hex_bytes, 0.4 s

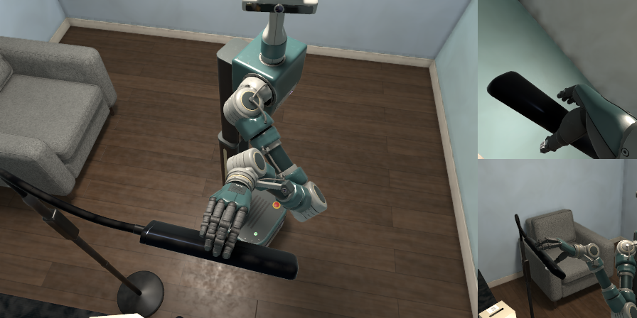R -24 627 199, -29 27 -92, -1 -96 -27, 96, tips 15 -9 124, 21 102 125, 4 103 125, -12 103 122, -28 102 104. Camera 2133, 0 84 54, 100 0 0

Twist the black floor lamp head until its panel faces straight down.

7FF8008018008008006538038D18037FE72F8038017347FF80172F80180D791832
